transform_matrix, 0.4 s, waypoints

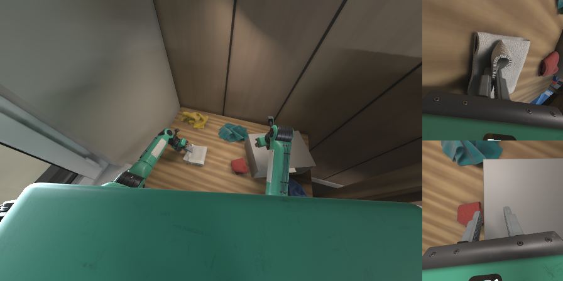R 534 -252 1030, 33 7 -94, 30 -95 4, 40. L 570 172 832, -8 -64 -76, -11 -76 65, 7. Base. Head 3 58. Camera 124 4 1702, 53 3 -85, 5 -100 0
right matrix: 0.896 0.297 0.329 0.534 0.292 -0.954 0.066 -0.252 0.334 0.037 -0.942 1.030; gripper: 0.040
left matrix: 0.991 -0.106 -0.077 0.570 -0.131 -0.757 -0.641 0.172 0.009 0.645 -0.764 0.832; gripper: 0.007
base: 0.000 0.000 0.000
head: 0.052 1.012

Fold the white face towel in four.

right matrix: 0.897 0.297 0.329 0.534 0.292 -0.954 0.067 -0.252 0.334 0.035 -0.942 1.030
left matrix: 0.991 -0.105 -0.078 0.570 -0.131 -0.756 -0.641 0.171 0.009 0.646 -0.763 0.833; gripper: 0.022
head: 0.050 1.011
